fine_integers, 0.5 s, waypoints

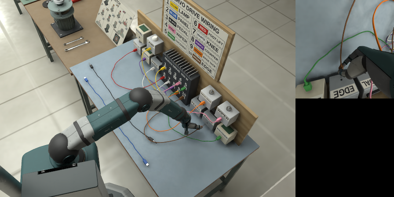R 239 -662 854, -17 -86 -48, 49 35 -80, 4, tips 16 33 124, 16 59 126, 7 45 63. Base. Camera -437 -212 2158, 58 -13 -80, -22 -98 0
23891,-66231,85382,7981,24845,-15364,447,1619,3279,12431,1630,5939,12610,664,4512,6336,0,0,0

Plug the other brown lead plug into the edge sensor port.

24502,-67948,85396,7899,24917,-15315,0,1755,4110,12206,1726,5167,12385,663,4513,6351,-2,-2,3
